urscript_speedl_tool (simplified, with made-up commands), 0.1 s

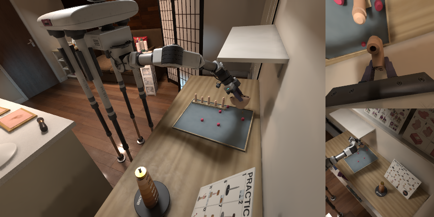R 405 557 764, 55 75 -37, 57 -1 82, 27. Base. Camera 680, -8 60 80, 99 14 0

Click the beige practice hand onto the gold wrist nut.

speedl(in_tool([0.042, -0.167, -0.171, 0.21, 0.09, 0.33]), a=5)
rq_move(254)
set_base([0.000, 0.000, 0.00])
